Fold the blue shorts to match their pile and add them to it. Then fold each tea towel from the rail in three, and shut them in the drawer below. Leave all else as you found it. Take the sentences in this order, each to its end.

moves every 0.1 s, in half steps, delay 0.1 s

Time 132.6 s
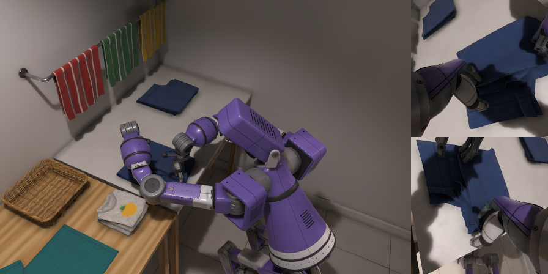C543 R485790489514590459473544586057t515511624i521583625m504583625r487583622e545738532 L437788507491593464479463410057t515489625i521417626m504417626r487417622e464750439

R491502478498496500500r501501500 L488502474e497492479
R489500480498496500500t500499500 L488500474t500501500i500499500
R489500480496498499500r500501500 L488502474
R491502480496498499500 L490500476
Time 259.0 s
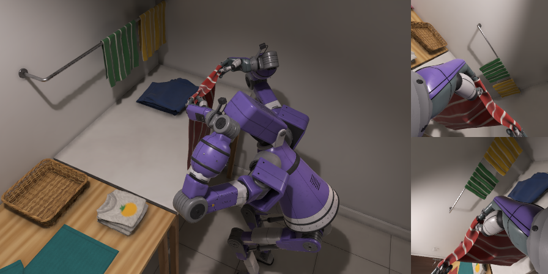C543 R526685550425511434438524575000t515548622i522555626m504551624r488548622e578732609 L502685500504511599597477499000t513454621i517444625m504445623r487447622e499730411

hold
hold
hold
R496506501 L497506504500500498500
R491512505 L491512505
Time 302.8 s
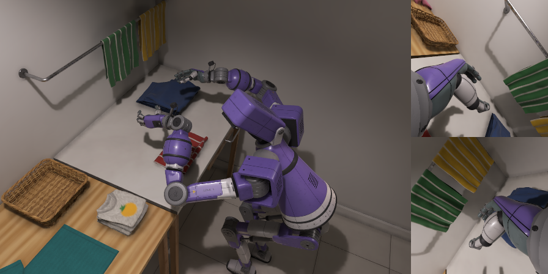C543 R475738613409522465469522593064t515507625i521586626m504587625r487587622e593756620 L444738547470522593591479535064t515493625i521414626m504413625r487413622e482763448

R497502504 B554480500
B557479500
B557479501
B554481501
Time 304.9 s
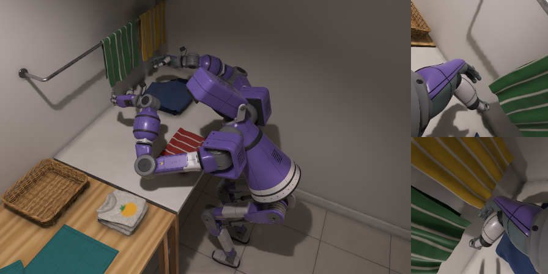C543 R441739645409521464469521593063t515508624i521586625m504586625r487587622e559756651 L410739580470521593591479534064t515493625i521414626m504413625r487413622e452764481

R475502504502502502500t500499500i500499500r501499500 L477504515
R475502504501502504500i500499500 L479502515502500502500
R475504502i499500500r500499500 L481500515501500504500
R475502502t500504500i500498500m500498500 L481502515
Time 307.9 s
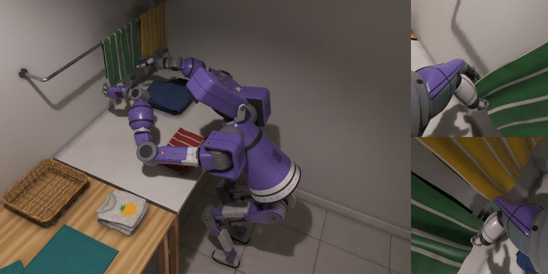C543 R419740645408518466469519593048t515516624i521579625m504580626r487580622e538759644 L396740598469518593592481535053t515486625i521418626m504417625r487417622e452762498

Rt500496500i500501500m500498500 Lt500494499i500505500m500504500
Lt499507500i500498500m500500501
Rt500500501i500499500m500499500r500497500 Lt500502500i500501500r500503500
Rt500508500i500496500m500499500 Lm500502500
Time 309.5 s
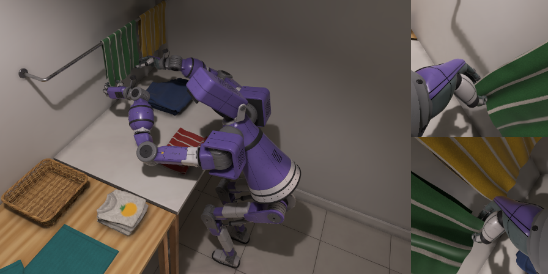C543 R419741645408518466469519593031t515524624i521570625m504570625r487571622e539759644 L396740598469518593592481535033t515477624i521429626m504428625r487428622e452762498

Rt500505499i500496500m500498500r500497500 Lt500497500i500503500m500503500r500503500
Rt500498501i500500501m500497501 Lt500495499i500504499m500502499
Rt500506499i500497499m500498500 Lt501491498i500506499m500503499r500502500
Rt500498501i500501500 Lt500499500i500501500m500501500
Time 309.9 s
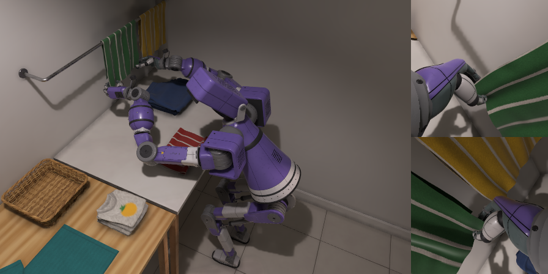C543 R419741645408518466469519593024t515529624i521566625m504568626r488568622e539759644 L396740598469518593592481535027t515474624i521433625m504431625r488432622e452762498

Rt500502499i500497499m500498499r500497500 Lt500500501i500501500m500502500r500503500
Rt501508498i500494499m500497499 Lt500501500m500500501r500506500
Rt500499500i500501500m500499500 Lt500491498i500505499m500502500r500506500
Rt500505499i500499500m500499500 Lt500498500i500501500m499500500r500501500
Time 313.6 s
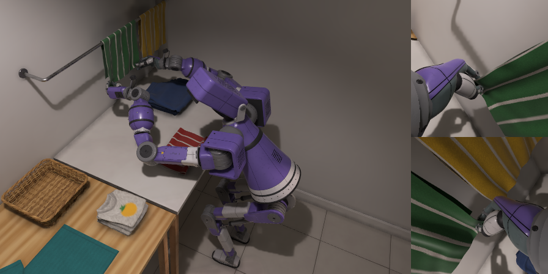C543 R419741645408518465468519593000t515547622i520556625m504553624r488550622e539759645 L396740598469518593592481535000t517449620i527444625m504448624r488449622e452762498

R519488493502498502500 L516488490502504500500
R524482492502496502500 L522484487502504500500
R530474489500494502500 L531478485502506500500
R535468485499494504500 L535472481502506502500e496492475
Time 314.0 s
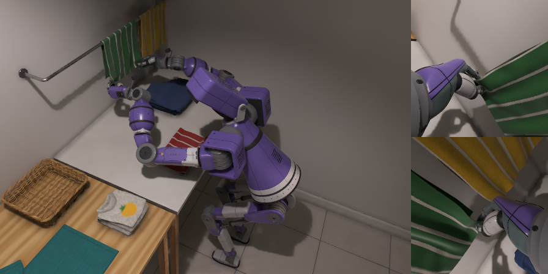C543 R422738643408518464467518593000t515547622i520556625m504552624r488550622e541759646 L399738596471517594593482532000t517449620i527444626m504448624r488450622e452762496

R537464484499492504500 L536464479504508503500e496488473
R537460484499492504500 L536460479504508503500t502478487e496486475
R535454485499492504500 L533456481504508503500e497484481
R532456487500494502500 L531454485502506502500e496480487
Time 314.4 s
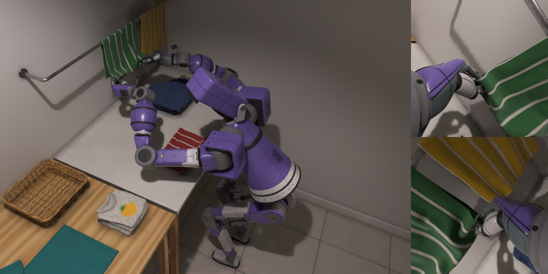C543 R431730639410515459461517591000t515547622i520556625m504552624r488550622e548756648 L408730591476515596595483526000t517449620i527444626m504448624r488450622e451759489

R528452488502496502500e515476506 L526450486502504500500
R526448488502496502500e510476504 L524448488502504500500t502478487
R524442488500494502500e508474503 L523444485502506502500
R522446489500494502500 L522444487502506502500
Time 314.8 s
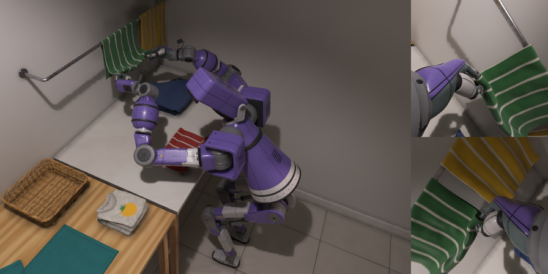C543 R437719637411513456458516589000t515547622i520556625m504552624r488550622e551751649 L414718588479513597596484523000t518449620i527444626m504448624r488450622e450753488

R520446491502496502500 L520446489502504502500
R522440489501496504500 L520440489502504502500
R520440489499496504500 L520442487502504502500
R520440491500496502500 L518442487502504502500e501466496
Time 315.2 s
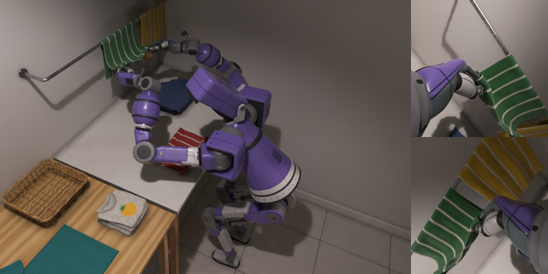C543 R441707634413511453455515588000t515547622i520556625m504552624r488550622e550746649 L418706586482512598597485519000t518449620i527444626m504448624r488450622e450748488

R520442491500496502500 L518442489502504502500e502460500
R520444489502496502500 L520442489502504500500e502466500
R520444487502496502500 L522442487502504500500e503466507
R520444487 L520444487e504468503
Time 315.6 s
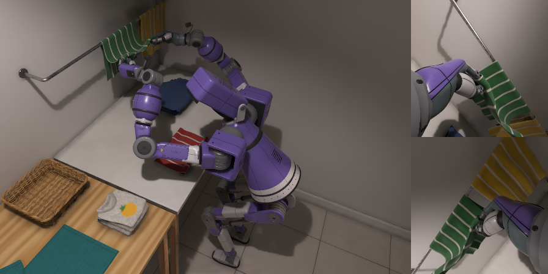C543 R446694632414510450452514587000t515547622i520556625m504552624r488550622e549740649 L422694583485510598598486516000t518449620i527444626m504448624r488450622e451740489

R520442489500498502500 L520444489502502502500e505462505
R520444489500498502500 L520442489502502502500
R520444487500498502500 L518442487
R520444489500498502500 L518446487502502500500
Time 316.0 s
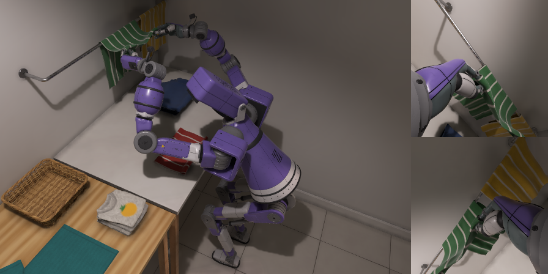C543 R450682629414509449450513586000t515547622i520556625m504552624r488550622e547734647 L427682581486509599598487515000t518448620i527444626m504448624r488450622e452732490

R520440487 L520442487
R518444487502498502500 L518444487502502502500
R518446487 L518444487
R516450488500498502500e496466487 L516448488502502502500e512462502
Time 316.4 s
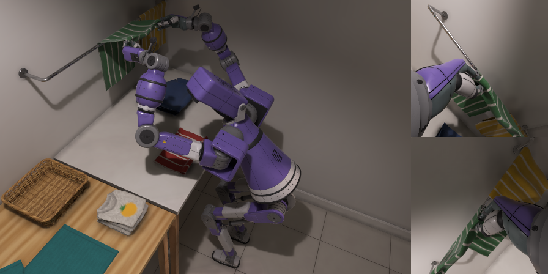C543 R454670626415509448449512585000t515547622i520556625m504552624r488550622e544727645 L431670578488508599598488513000t517448620i527444626m504448624r488450622e454724492

R514454490500498502500 L514454490e512466500
R511462494 L511464492500502500500
R509470495 L509470493
R507480495500498502500 L505480495
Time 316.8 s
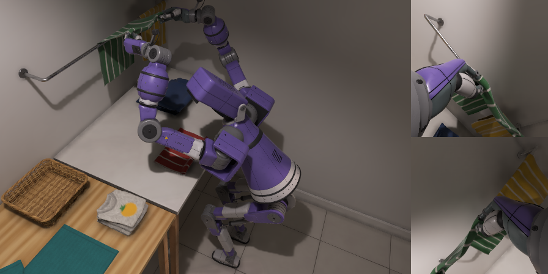C543 R457661625416508447448512584000t515547622i520556625m504552624r488550622e543721642 L434661576489507599599488511000t517448620i527444626m504448624r488450622e456718492

R503488496 L505486497
hold
hold
hold
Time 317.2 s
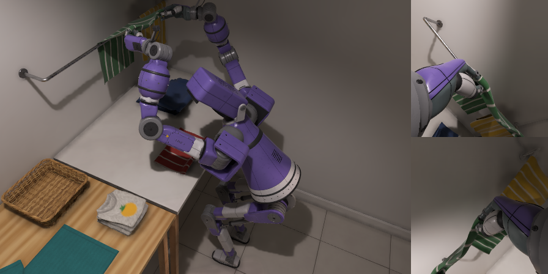C543 R458659624416507446447511584000t515547622i520556625m504552624r488550622e543720642 L434658575489507599599488511000t517448620i527444626m504448624r488450622e457717492

hold
R502500500
hold
hold
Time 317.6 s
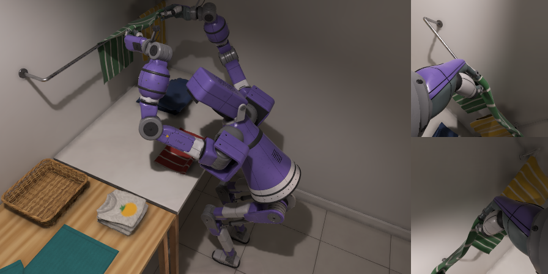C543 R458659624416507446447511584000t515547622i520556625m504552624r488550622e543720642 L434658575489507599599488512000t517448620i527444626m504448624r488450622e457717492

hold
hold
hold
hold
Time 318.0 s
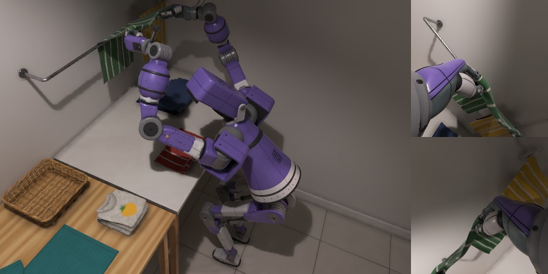C543 R458659624416507446447511584000t515547622i520556625m504552624r488550622e543720642 L434658575489507599599488512000t517448620i527444626m504448624r488450622e457717492

hold
hold
B497501500
B488504500
B474509500
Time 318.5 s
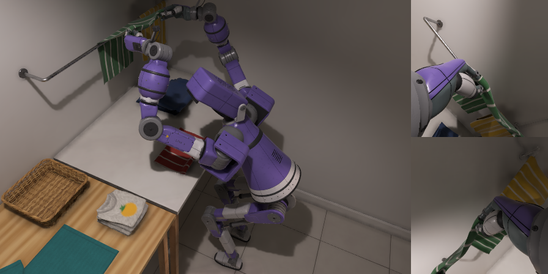C543 R458659623416507446447512584000t515547622i520556625m504552624r488550622e544720640 L435659575489508599599488512000t517448620i527444626m504448624r488450622e458717491

B461513499
B450517499
B445519499
B442520499
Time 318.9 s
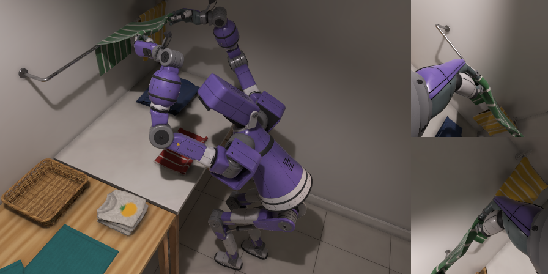C543 R472659611416507446447511584000t515547622i520556625m504552624r488550622e555720631 L448658562490507599599488511000t517448620i527444626m504448624r488450622e468717482

B444518499
B451516500
B461513500
B474509500
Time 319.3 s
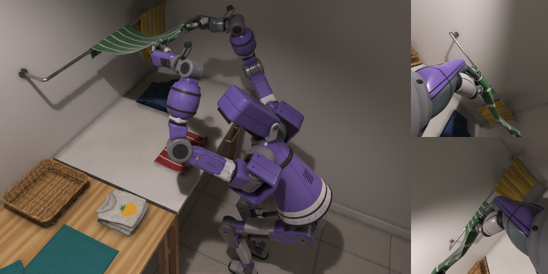C543 R491658593416507446447511584000t515547622i520556625m504552624r488550622e576720611 L468658544490507599599489511000t517448620i527444626m504448624r488450622e489717462

B488504500
hold
hold
hold
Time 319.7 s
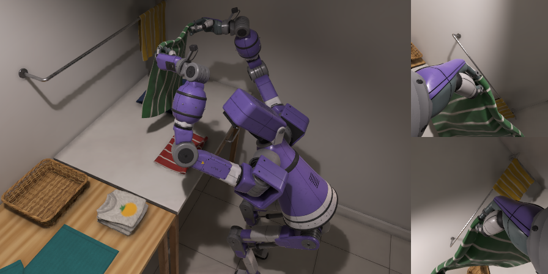C543 R493659591416507446447511584000t515547622i520556625m504552624r488550622e578720608 L469658542490507599599488511000t517448620i527444626m504448624r488450622e491717459

hold
hold
hold
hold
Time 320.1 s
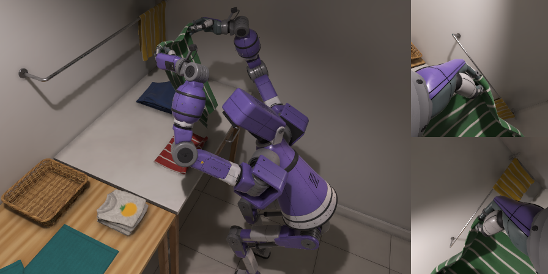C543 R493659591416507446447511584000t515547622i520556625m504552624r488550622e578720609 L469658543490507599599488511000t517448620i527444626m504448624r488450622e491717460

hold
hold
hold
hold
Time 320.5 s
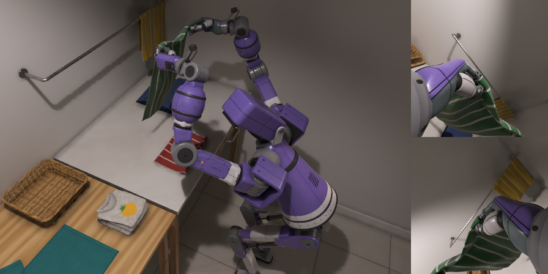C543 R493659591416507446447511584000t515547622i520556625m504552624r488550622e578720609 L469658543490507599599488511000t517448620i527444626m504448624r488450622e491717460

R503500496 L503500496
R505502493 L505502493
R508502489 L508502489
R510504487498498498500 L510504487500502498500
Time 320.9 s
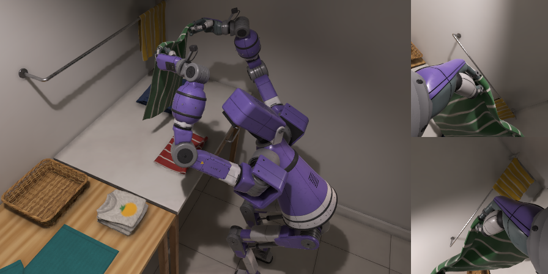C543 R493659590416507446447511584000t515547622i520556625m504552624r488550622e578720609 L470659542490507599599488511000t517448620i527444626m504448624r488450622e491717459

R513504484 L513504484
R515504480 L515506480498502498500
R518506478500496498500 L520506477498502498500
R520506477498496498500 L520506475498502498500
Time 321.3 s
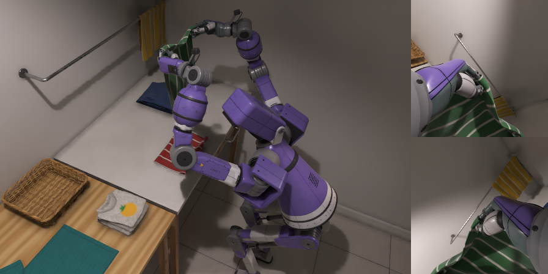C543 R496660587416508446447513584000t515547622i520556625m504552624r488550622e579721609 L473660538491508599599487510000t518448620i527444626m504448624r488450622e491718457

R520506477498496498500 L520508475498502498500
R520508477498498498500 L520508477498502498500
R520508477498498498500 L520508477500502498500
R520508477498498498500 L520508477501502496500
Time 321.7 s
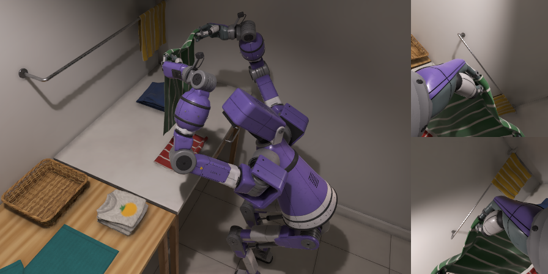C543 R500661582418508444445515582000t515547622i520556625m504552624r488550622e581721610 L477661533492509599599486509000t518448620i527444626m504448624r488450622e490719453

R520508477498496498500 L520508477
R520508477 L520508477498502498500
R520510477498498498500 L520510477498504498500
R518510476501498496500 L520510477
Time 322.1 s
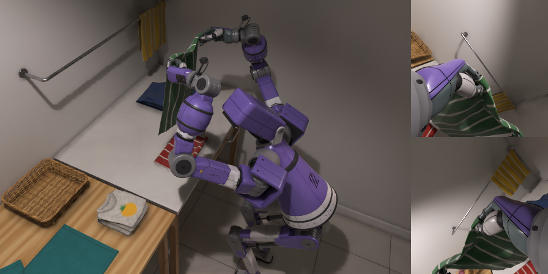C543 R505663577419508442444516581000t515547622i520556625m504552624r488550622e582722611 L481663528494509599598484508000t518448620i527444626m504448624r488450622e490720450

R520508477500496498500 L520510479498502498500e501500478
R520508479498496498500 L520508477498502498500
R521510479 L522508477498502498500
R520510479498498498500e514496502 L520510479499502496500
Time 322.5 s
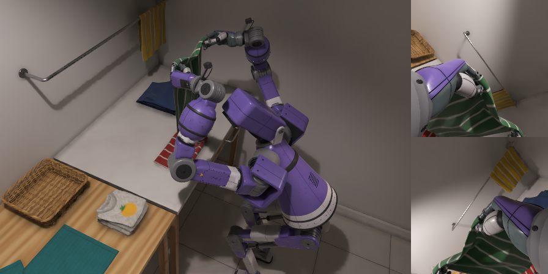C543 R510666571420509441443518580000t515547622i520556625m504552624r488550622e584722611 L486666522496510599598482506000t518448620i527444626m504448624r488450622e490721445

R520510479498496498500 L520510479
R521510479 L520512479500504498500
R520512479500498498500 L521510479500504498500
R520512479498498498500 L520512479
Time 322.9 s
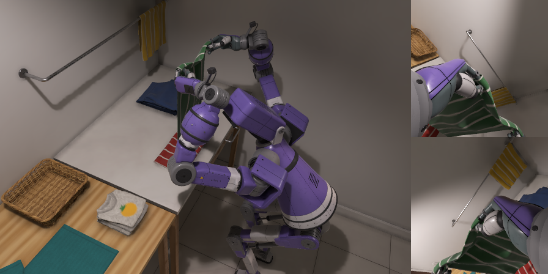C543 R514668567421510439442519579000t515548622i520556625m504552624r488550622e586722612 L490668518497509600598481504000t518448620i527444626m504448624r488450622e490722443

R521512479498496498500 L521512479498502498500
R521512479 L521512479498504498500
R520512479 L520512479
R520512479498498498500 L520512479500502498500e507500471
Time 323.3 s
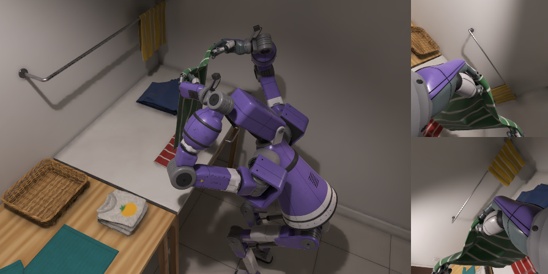C543 R518670562422510438440520578000t515548622i520556625m504552624r488550622e587722612 L495670513499510599598479503000t518448620i527444626m504448624r488450622e490723440

R521514481498496498500 L521512481500502498500e508500459
R521514479 L521514479498502498500e510498465
R521514481498498498500 L521514479498504498500
R519514481498496498500 L519514481
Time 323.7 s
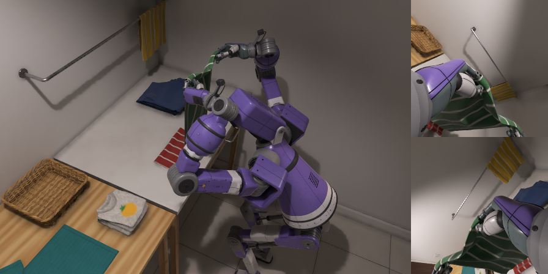C543 R523674558423510436439522576000t515548622i520556625m504552624r488550622e589722613 L500673508501510599597478501000t518448620i527444626m504448624r488450622e491724432

R519514481 L519514483
R519512483 L519512483498502498500
R516510486500498498500 L515510484e503506480
R512510488 L512510488500502498500e508502477
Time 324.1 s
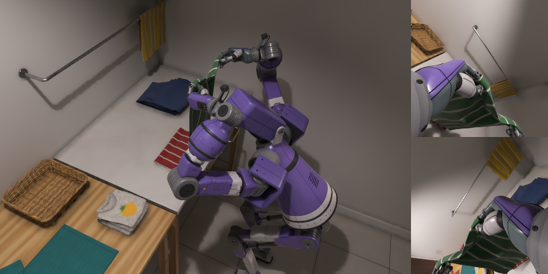C543 R527676554425510435438523575000t515548622i520556625m504552624r488550622e590723613 L503676505502511599597477500000t518448620i527444626m504448623r488450622e492725430

R509508491498498498500 L509508491e508502477
R507504495 L507504495e507500479
L505502497e506498487
R500500498
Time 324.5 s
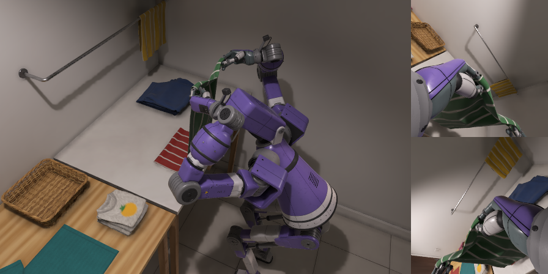C543 R528677553425511434438524575000t515548622i520556625m504552624r488550622e591723613 L505677504503510599597476499000t518448620i527444626m504448623r488450622e494725425

L500500500
hold
hold
hold
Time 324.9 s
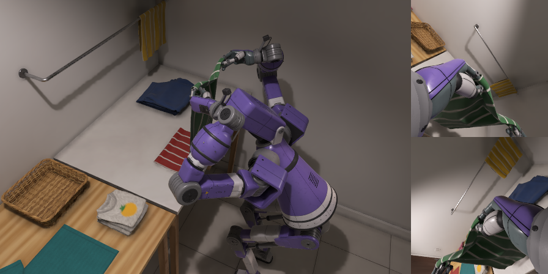C543 R528677552425511434438524575000t515548622i520556625m504552624r488550622e591722613 L505677503503510599597476499000t518448620i527444626m504448623r488450622e494725425

hold
R500500502
hold
hold
